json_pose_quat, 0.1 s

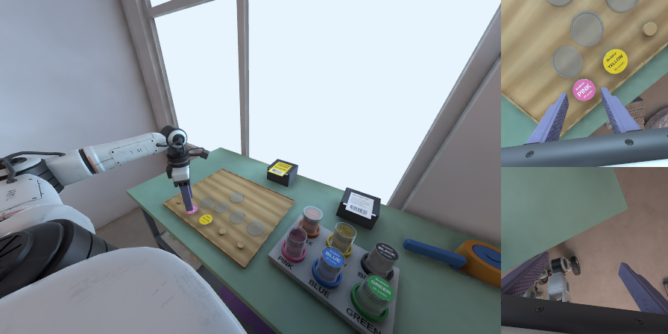R 330 -400 273, 0 0 -100, -42 -91 0, 128. L 285 575 61, -1 0 -100, -42 -91 1, 60. Base. Camera 131 66 503, 58 63 -52, 73 -68 0
{"right": {"position": [0.330, -0.400, 0.273], "rotation": [0.002, 0.977, -0.215, 0.000], "gripper": 0.128}, "left": {"position": [0.285, 0.575, 0.061], "rotation": [0.003, 0.976, -0.217, -0.005], "gripper": 0.060}, "base": [0.000, 0.000, 0.000]}

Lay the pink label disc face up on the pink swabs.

{"left": {"position": [0.285, 0.574, 0.057], "rotation": [0.001, 0.976, -0.216, -0.003]}}
